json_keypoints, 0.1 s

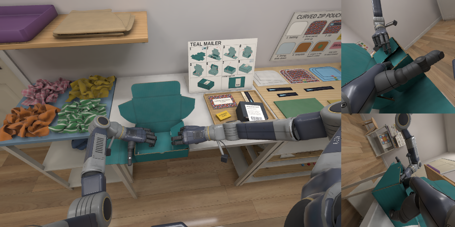R 483 -105 861, 46 36 -81, -17 93 32, 56, tips 15 13 124, 23 88 126, 6 80 125, -11 42 60, -21 39 59. L 501 70 810, 5 -22 -98, 4 98 -22, 53, tips 123 -16 39, 23 -81 105, 5 -85 107, -13 -78 106, -32 -69 91. Base. Head -7 49. Camera 105 -11 1488, 66 -8 -75, -12 -99 0
{"right": {"points": [428.6, -148.8, 958.2, 489.7, -140.5, 848.4, 477.0, -69.7, 873.0], "thumb": [15.3, 12.8, 124.2], "index": [23.3, 88.1, 125.5], "middle": [5.8, 79.6, 125.0], "ring": [-10.8, 41.5, 60.1], "little": [-21.4, 38.9, 59.4]}, "left": {"points": [495.9, 96.5, 927.3, 502.9, 105.8, 802.5, 499.8, 35.0, 818.1], "thumb": [123.3, -15.5, 39.4], "index": [23.0, -81.2, 104.6], "middle": [4.9, -85.1, 106.9], "ring": [-13.3, -77.5, 105.8], "little": [-31.9, -68.6, 91.1]}, "base": [0.0, 0.0, 0.000], "head": [-0.120, 0.849]}

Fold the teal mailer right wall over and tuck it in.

{"right": {"points": [429.5, -147.9, 941.7, 487.5, -138.2, 831.5, 475.3, -73.0, 852.8], "thumb": [15.3, 19.8, 124.2], "index": [23.3, 86.1, 125.6], "middle": [5.8, 76.6, 125.0], "ring": [-9.9, 40.4, 66.2], "little": [-21.0, 38.7, 59.1]}, "left": {"points": [496.0, 97.1, 917.7, 500.5, 105.8, 792.8, 497.8, 35.7, 808.5], "thumb": [123.3, -15.5, 39.5], "index": [23.0, -80.6, 104.9], "middle": [5.0, -84.6, 108.4], "ring": [-13.3, -77.6, 105.8], "little": [-32.1, -69.2, 91.4]}, "head": [-0.117, 0.848]}
